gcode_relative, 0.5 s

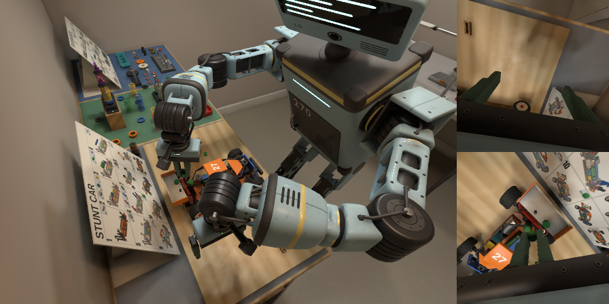R 599 -2 178, -2 1 -100, 87 -50 -2, 15. L 595 228 157, 0 0 -100, 100 0 0, 110. Base. Camera 708 437 742, -35 -59 -73, -88 47 4

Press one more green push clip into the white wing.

T1 G91 G1 X19.6 Y15.0 Z-21.7 A-0.1 B-0.2 C0.5 S0.0
